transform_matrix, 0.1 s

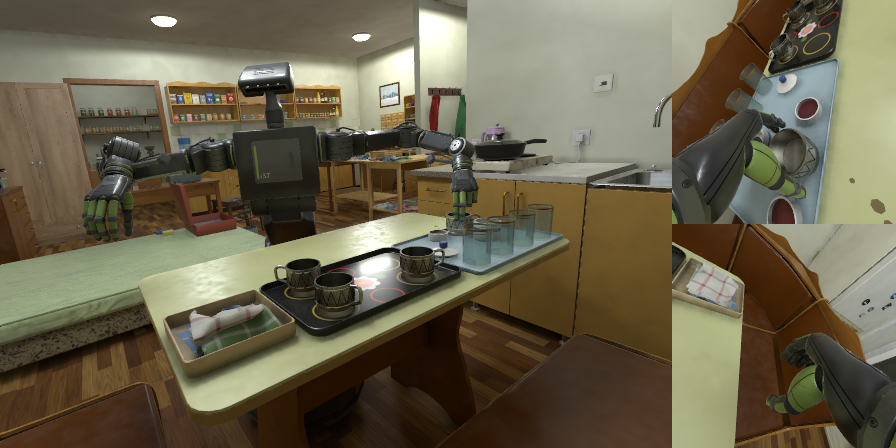R 529 -323 155, 14 0 -99, 99 8 14, 60, tips 15 10 125, 21 84 125, 4 85 126, -12 84 122, -28 87 109. L 249 574 68, -1 -1 -100, -95 31 0, 95, tips 15 8 124, 24 -102 125, 7 -101 125, -10 -40 66, -21 -39 59. Base. Camera 1335 141 328, -97 4 -23, 5 100 -7
right matrix: -0.078 0.987 0.142 0.529 0.997 0.079 -0.002 -0.323 -0.013 0.142 -0.990 0.155; gripper: 0.060; thumb: 0.015 0.010 0.125; index: 0.021 0.084 0.125; middle: 0.004 0.085 0.126; ring: -0.012 0.084 0.122; little: -0.028 0.087 0.109
left matrix: -0.307 -0.952 -0.006 0.249 -0.952 0.307 -0.006 0.574 0.007 0.004 -1.000 0.068; gripper: 0.095; thumb: 0.015 0.008 0.124; index: 0.024 -0.102 0.125; middle: 0.007 -0.101 0.125; ring: -0.010 -0.040 0.066; little: -0.021 -0.039 0.059
base: 0.000 0.000 0.000

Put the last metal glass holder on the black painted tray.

right matrix: -0.078 0.987 0.142 0.529 0.997 0.079 -0.002 -0.323 -0.013 0.142 -0.990 0.156; thumb: 0.015 0.009 0.125
left matrix: -0.307 -0.952 -0.005 0.249 -0.952 0.307 -0.005 0.575 0.006 0.003 -1.000 0.060
